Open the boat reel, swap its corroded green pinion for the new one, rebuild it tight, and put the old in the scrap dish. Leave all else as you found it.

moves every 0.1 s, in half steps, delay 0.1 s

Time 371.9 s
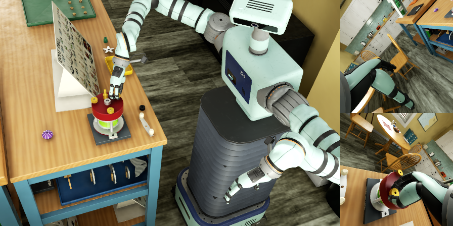C547 R472758514501600501448501415018t514527604i521556604m505559605e498704605 L572734395500600500592500540081t513510603i518411604m503410605e659723408

R500496504500448500500t500498500i500501500m500502500
R498496505500410500500i500501500
R500498504500394500500
R501498502500388500500
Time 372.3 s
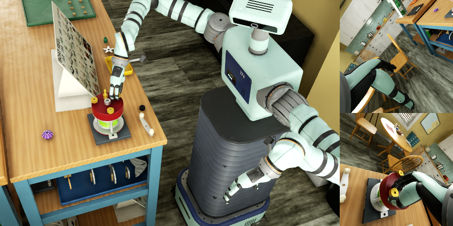C547 R471758514500600501487501401022t514525604i521559605m505561605e497710605 L571734396500600500592500540081t513510603i518411604m503410605e659723408

R502496499497384499500t499499501i499502501m500498501
R502496499497394499500t499500500i499501500m500499500
R503498501500412500500t500509498i499496500m500495499
R503496501500446500500t501520493i499490498m500491497
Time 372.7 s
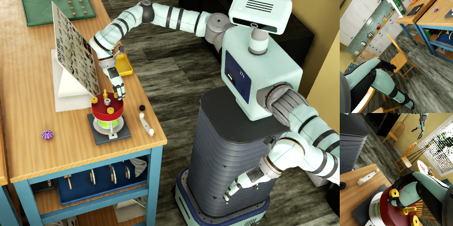C547 R471758514500600500564500423023t513525604i520560605m505560605e492718590 L571734396500600500592500540081t513510603i518411604m503410605e659724408

R503496501500480500500t502526489i499487496m500488495
Ri499490497
Rt501524489i499490497m500488495
R504496500501506502500
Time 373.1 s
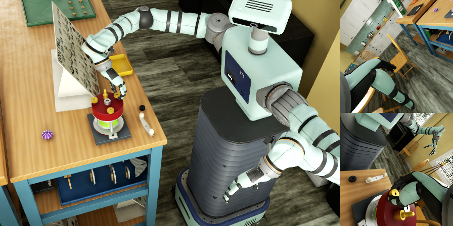C547 R471758514501600499576499435015t515528603i520554604m505557604e492718587 L571734396500600500592500540081t513510603i518411604m503410605e659724408

R504496500501534502500
R504496498503570501500m499488496
R504496500503596501500t500521491i498493498m499490497
R503496501500610500500
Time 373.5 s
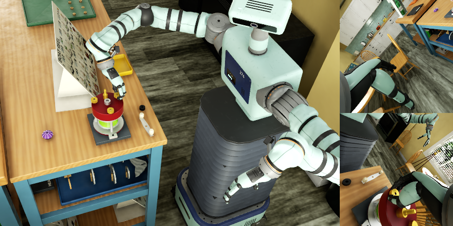C547 R471758514500600501547501412015t515528603i520554604m505557604e494716598 L571734396500600500592500540081t513510603i518411604m503410605e659724408

R502496499498612501500t500520492e521448554
R500496500498610501500t500517494i499494498m500491497
R501496502498602501500t500507498i500497499m500496499
R499496503498588501500t500500499i501500500m500501500
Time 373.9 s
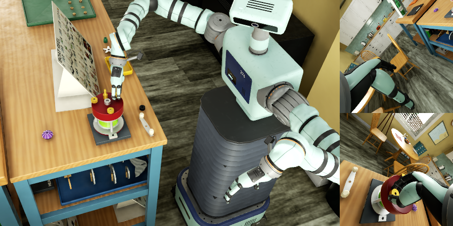C547 R472758514500600501465501406016t515528604i520555604m505558605e498705606 L572734396500600500592500540081t513510603i518411604m503410605e659723408

R499496503498528501500t500499500i500501500m500501500
R500496504500458500500t500499500i499501500m500502500
R498498505502414499500t500499500i499502500m500502500
R498498505500396500500
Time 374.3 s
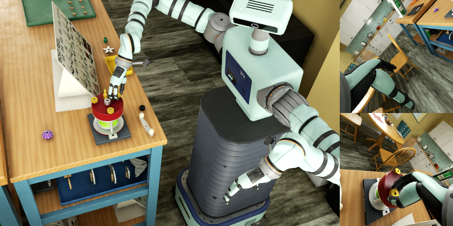C547 R472758514500600501463501407021t515526604i520558605m505560605e498706606 L571734396500600500592500540081t513510603i518411604m503410605e659723408

R499498503499388498500
R500496500499384498500t498498500i500501500m500499500
R502496499497392499500t498499501i500502501m500496501
R502496499497408499500t498497501m500496501
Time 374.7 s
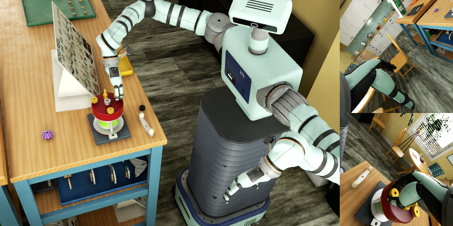C547 R471757514500600501546501411023t514524604i520559605m505560605e493716594 L571734396500600500592500540081t513510603i518411604m503410605e659723408

R503498501500464500500m500495500e492522463
R504498503501536502500t500505499i500497500m500498499
R501498506503586501500t501515496i499492498m500495497
R501496506501608502500t502524491i499488496m500491495
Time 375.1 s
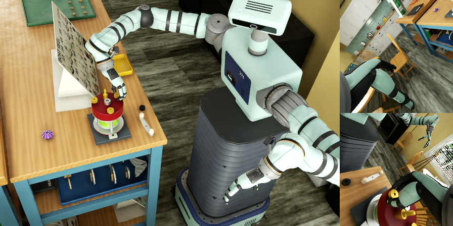C547 R471758513500600501551501414022t513523605i520559606m505556605e494718597 L571734395500600501592500540081t513510603i518411604m503410605e658724408

R505498504498616501500t503525489i499488496m500487494
R504496503498616501500t503521491i499490497m500487495
R504494500498606501500t501509497i499496499m500494498
R504494500498592501500t500498500i499501500m499500500
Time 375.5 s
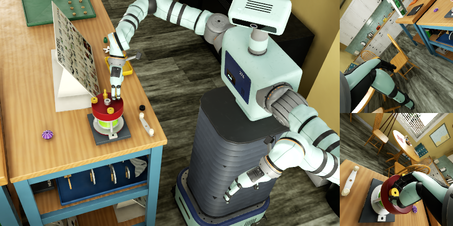C547 R471758514500600501468501405016t513528603i521556604m505557605e498708606 L572734396500600500592500540081t513510603i518411604m503410605e659724408

R503494501498536501500t500498500i499502500m500501500
R502496504498464501500t501498500i499502500m500502500
R500498504500418500500t501499500
R498498505500398500500i500501500
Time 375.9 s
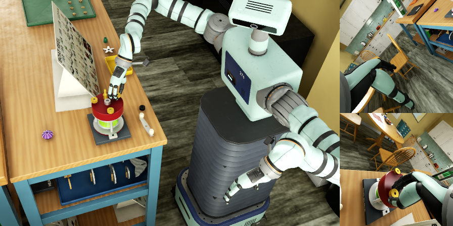C547 R472758514500600501463501407021t512525603i519558605m505560605e497709606 L571734396500600500592500540081t513510603i518411604m503410605e658724408

R499498503500390500500
R500496500500386500500t500497501i501502501
R502496499499390498500t500500501i500501501m500499500
R502496499497404499500t501509498i500496500m500494499
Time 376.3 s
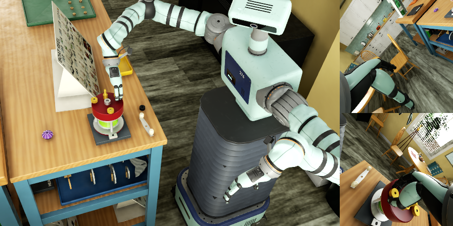C547 R471758514500600501544501410024t513523604i520560605m505560605e493718594 L571734396500600500592500540081t513510603i518411604m503410605e658724408

R503498501498458501500t502521493i499490497m500489496
R504498503501530502500t503526489i499487496m500487495e503490523
R506496503503580501500m500490496
R504496503503606501500t501521492i499493498
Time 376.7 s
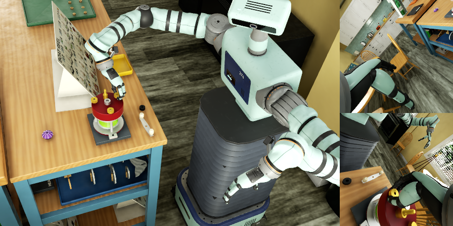C547 R471758514500600500552500415016t514527603i520555604m505556604e494717597 L571734396500600500592500540081t513510603i518411604m503410605e658724408

R504496503501614502500t502523491i499492498m500489496
R504496503498614501500t502524490i498491498m499488496
R503496501498606501500t501512496i499495499m500493498
R503496501498594501500t500499500i500499500m500499500
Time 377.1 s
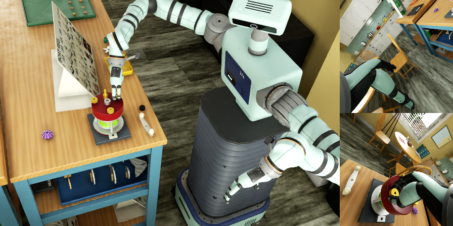C547 R472758514500600501471501404016t514528604i520556605m505557605e498707606 L572734396500600500592500540081t513510603i518411604m503410605e658724408

Rt500498500i500500499m500500499
R502496504498478501500t500498500i500501500m500501500
R500496504500424500500i500502500
R498498505499400498500i500501500m500501500
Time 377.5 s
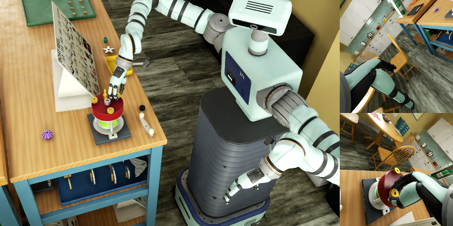C547 R472758514500600501459501409020t514525604i520557605m505559605e498707606 L571734395500600500592500540081t513510603i518411604m503410605e658724408

R499498503499390498500
R501498502500384500500m500500499
R503496501498388501500t499500500i500501500m500499500
R504496498497402499500t500509498i499497500m500496499
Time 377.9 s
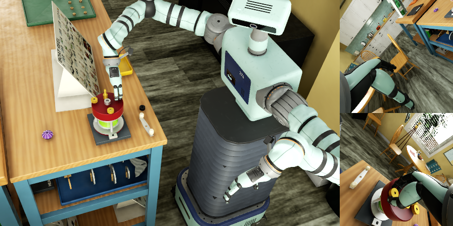C547 R471758514500600501541501409021t514525604i520558604m505559604e493717595 L571734396500600500592500540081t513510603i518411604m503410605e658724408

R503498501500444500500t501519494i499492499m500491498e493504447
R504498503501516502500t502526489i498488497m500488496
R505496502501574502500
R504496503500602500500t501523491m499489496
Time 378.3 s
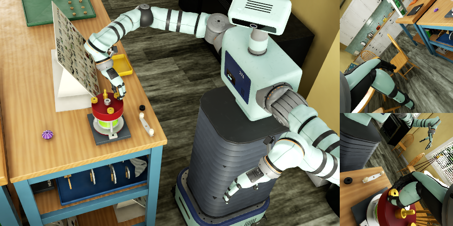C547 R471758514500600500562500422016t514527604i520555604m506557604e493717592 L571734396500600500592500540081t513510603i518411604m503410605e659724408

R503496501500612500500m499488496e522454563
R503498501500614500500t501524490i499490497
R503498501498608501500t500515495i500494499m500492498
R503496501498596501500t500502499i500499500m500499500
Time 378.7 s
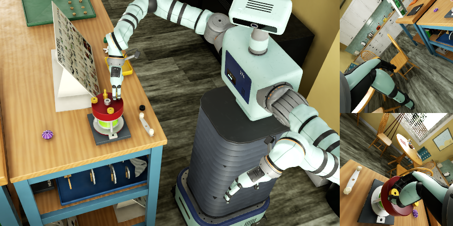C547 R472758514500600501475501403015t515528604i519555604m505557605e498706606 L572734396500600500592500540081t513510603i518411604m503410605e659724408

R501496502498576501500t500499500i500501500m500501500
R499496503498540501500t500498500i499502500
Rt500498500i499502500m500502500
hold
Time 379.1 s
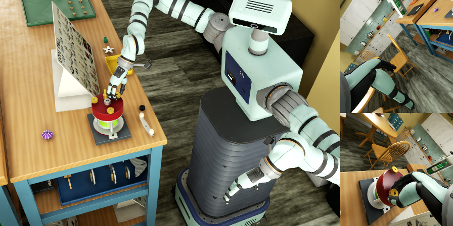C547 R472758513500600500435500424020t515525604i519557605m505559605e498702604 L571734395500600500592500540081t513510603i518411604m503410605e658724408

hold
R502498504502462499500m500499499
R502498504502424499500m500498499
R499498503500404500500m500497500e489560506
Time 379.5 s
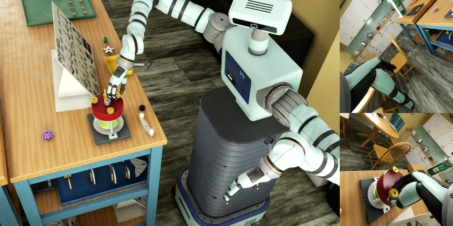C547 R472758514500600501452501412022t515525604i519559605m505560605e498704606 L572734396500600500592500540081t513510603i518411604m503410605e658724408

R497498504499390498500m500498500
R499498503499384498500
R503496501497384499500t498500500i501501500m501501500
R503496501497396499500t499507498i501497499m500496499
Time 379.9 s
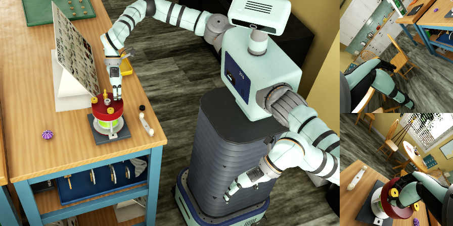C547 R471758514500600501522501402022t515525604i519559605m505559605e495715601 L571734396500600500592500540081t513510603i518411604m503410605e658724408

R503496501498420501500t500517494i500492498m500492497
R503496501501486502500t502525490i499487497m499487496
R504498500503554501500t501524490i499490498e509486543
R504496503501594502500t501524490i499491497
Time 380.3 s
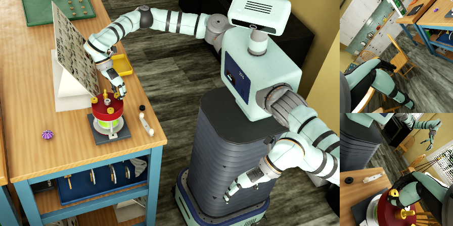C547 R471758514500600500561500421016t515527603i520555604m505556604e493718594 L571734396500600500592500540081t513510603i518411604m503410605e658724408

R504496503501612502500t500525490i498491498m500488496
R503498501500614500500i498490497m500487495
R501498502498610501500t500519493i499492498m500489496
R501498502498600501500t500507498i500497499m500496499
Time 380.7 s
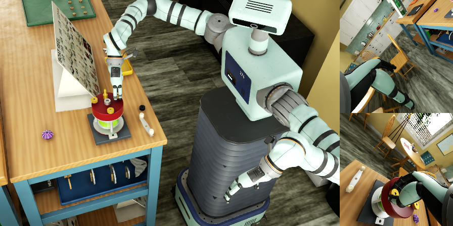C547 R472758514500600501483501402015t515529604i520555605m504557605e497708606 L572734396500600500592500540081t513510603i518411604m503410605e658724408

R499498503498582501500t500499500i500500499m500501500
R499498503498522501500t500499500i500501500
R500498504500452500500t500499500i500502500m500502500
R498498505502412499500t500499499i500502500
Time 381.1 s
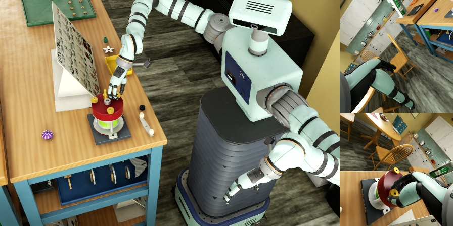C547 R472758513500600501450501413019t515526604i521556604m504558605e498706606 L572734395500600500592500540081t513510603i518411604m503410605e658724408

R498498505500394500500
R501498502497388499500m500501500
R500496500499386498500t497498501i499501501m501500500
R502496499499394498500t498499501i499498501
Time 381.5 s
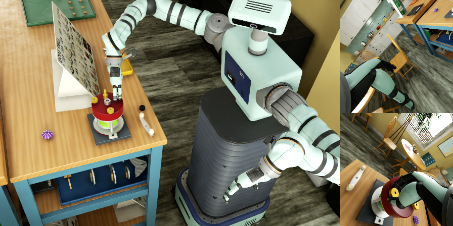C547 R471758514500600501528501404022t515525603i521558604m504560605e494716598 L571734396500600500592500540081t513510603i518411604m503410605e658724408

R502496499498410501500i500497501
R503498501498470501500t499498500i500498500e496516471
R504498503503544501500t500508498i500497499m500495499
R504498507503590501500t501519494i499493497m500490497
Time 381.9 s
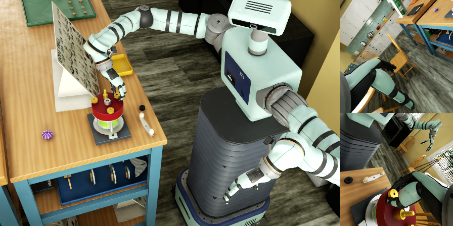C547 R471758513500600500563500422023t513522604i520556605m505560605e493719593 L571734395500600500592500540081t513510603i518411604m503410605e659724408

R503498505500608500500t503527489i498489496m499487495
R504496503498614501500t504524490
R504496503499616503500t503520492
R503496501498606501500t501508498i499495499m501495499
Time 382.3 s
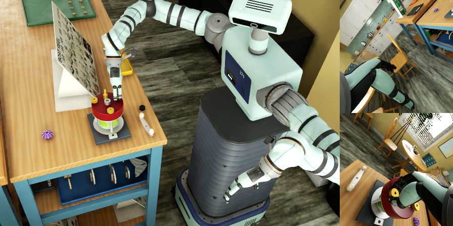C547 R471758514500600501486501401016t512528603i520556605m504557605e497710606 L572734396500600500592500540081t513510603i518411604m503410605e659724408

R503494501498588501500t500499500i500499500m501500500
R501494502498528501500t500498500i500501500m501502500
R500496504500458500500t500498500i500501500
R500498504500416500500
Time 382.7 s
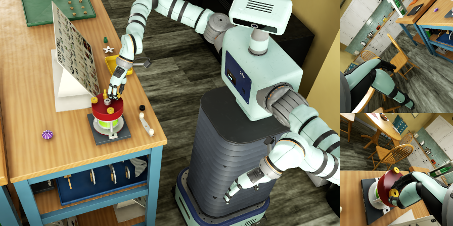C547 R472758513500600501450501414020t512525604i520557605m505559605e498707606 L571734395500600500592500540081t513510603i518411604m503410605e658724408

R499498503500396500500
R499498503500388500500
R500498500499384498500t501497501i500501500
R502496499497392499500t501499500
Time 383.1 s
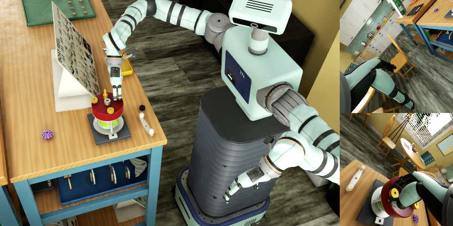C547 R471758514500600501526501403022t512525604i520558605m505560605e494717598 L571734396500600500592500540081t513510603i518411604m503410605e659724408

R503496501498408501500t502511498i499495499m500495499
R504496503501464502500t502522493i499489498m500490497
R504496503501536502500t502526490i498487497m500488496
R504496503501586502500e513480568
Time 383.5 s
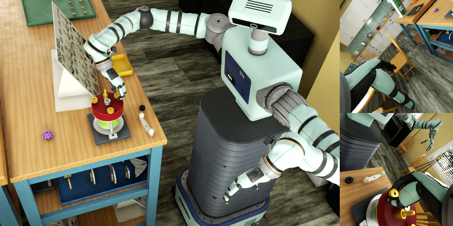C547 R471758514500600500564500423017t514526604i520555605m505556604e493719593 L571734396500600500592500540081t513510603i518411604m503410605e659724408

R504496503500608500500t502525489i498488496m499489496
R503496501500614500500
R503496501500612500500t503523491i499489497
R501498502498604501500t501511496i499495498m500494498
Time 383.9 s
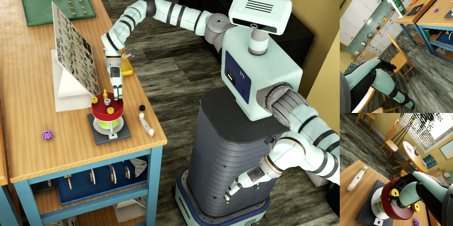C547 R472758514500600502489502401016t513528604i520555605m505557604e497710606 L572734396500600500592500540081t513510603i518411604m503410605e659724408

R501496502498592501500t500499500i499500500m501500500
R501496502498542501500i499501500m501501500
R500496504498470501500t500499500i500501500m500501500
R499498507500422500500t500499500i500502500m500502500
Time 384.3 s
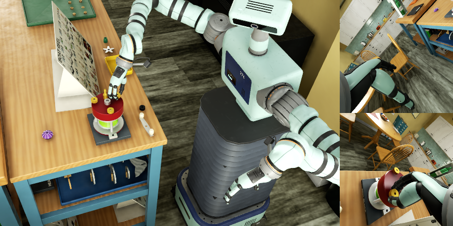C547 R472758513500600501447500415020t513525604i519556605m506558605e498706606 L572734395500600500592500540081t513510603i518411604m503410605e658724408

R498498505500400500500
R501498502499388498500
R501498502499384498500
R502496499498390501500t500502500m500499500
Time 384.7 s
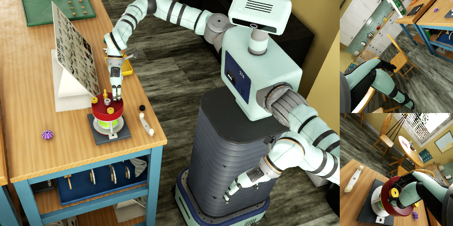C547 R471758514500600501522501402022t513524604i520558605m506560605e494716599 L571734396500600500592500540081t513510603i518411604m503410605e658724408

R502496499498402501500t501510497i500495499m499495499
R503496501500430500500t502521493i499490498m499490497
R503496501500468500500t503526489i499488496m499488495
Ri499491497m500490496
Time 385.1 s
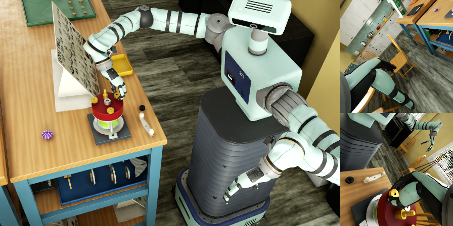C547 R471758514500600499575499434016t514527604i519554604m505557604e492719587 L571734396500600500592500540081t513510603i518411604m503410605e658724408

Rt501525489i499490497m500490496
hold
R504496498503522501500
R504496498503556501500t500524490i499491497m500490497e508486546
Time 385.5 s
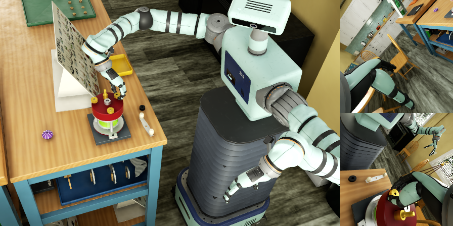C547 R471758514500600499574499433015t515527604i520553604m505556604e492719588 L571734396500600500592500540081t513510603i518411604m503410605e659724408

R504496500501586502500t500522491i499493497m500491497
R504496500501606502500t499519493i499494498m500493498
R503496501500614500500t499516494i499495499m500494498
R503496501498612501500t499515495i499496499
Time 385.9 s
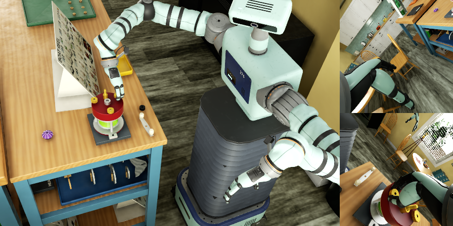C547 R471758514500600501526501403015t514527604i520554604m505557604e495715600 L572734396500600500592500540081t513510603i518411604m503410605e659724408

R502496499498604501500t500508498i499497500m500496499
R500496500497596499500t500501500i500499500m500499500
R501496502498556501500t501499500i500500499m499500500
R499498503498484501500t501499499i500501499m500501499
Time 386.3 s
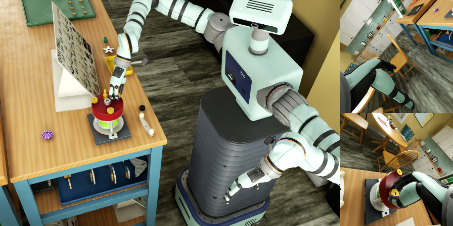C547 R472758513500600501448501414017t513527604i520555605m506558605e498704605 L572734396500600500592500540081t513510603i518411604m503410605e659723408

R498498505500428500500t501498499i500502499m500501499
R498498505502400499500t500498500m500502500e487556493
R499496503500388500500t500498500i500502500
R498496501499382498500m500500501
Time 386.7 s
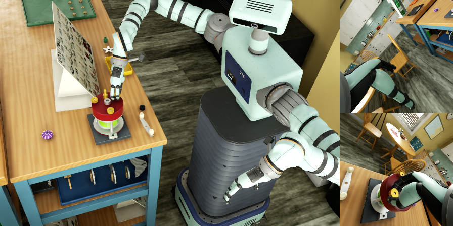C547 R471758514500600502486501401022t514524604i521557604m505560604e497710605 L571734396500600500592500540081t513510603i518411604m503410605e658724408

R500496500499388498500t499501501i499503502m500496501
R502498499497402499500t499501501
R503498501498444501500i500502501m500495500
R504496503501516502500t500507498i500496499m500497499
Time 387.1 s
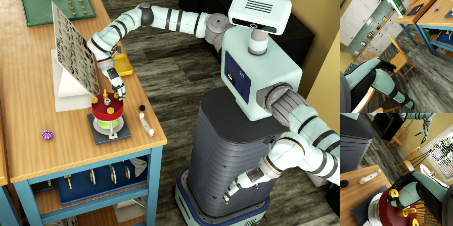C547 R471758513500600500564499423023t514523605i520560606m505558605e492719591 L571734396500600500592500540081t513510603i518411604m503410605e658724408

R505496504503572501500t501519494i499490498m500493497
R503498505501602502500t503528489i498486496m500489495e517470572
R502498504500612500500t503525490
R504496503498612501500t503525490i499489497m499486494
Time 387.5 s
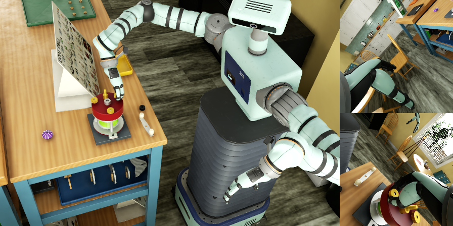C547 R471758514500600501517501401016t513527604i519555605m506556605e496713603 L571734396500600500592500540081t513510603i518411604m503410605e659724408

R503496501498608501500t501515495i499493498m499491497
R503496501498598501500t500502500i500499500m500498500
R501496502498562501500t501499500i500501500m500501500
R499496503500492500500t502498500i500502500m500501500
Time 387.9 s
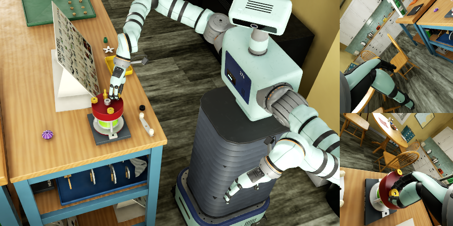C547 R472758513500600500445500416018t511526604i520555605m505558606e498704605 L572734395500600500592500540081t513510603i518411604m503410605e658724408

R500498504502432499500t502498500i500503500m500501500
R498498505500404500500m500501500
R497498504498392501500
R501498502498386501500m500501499
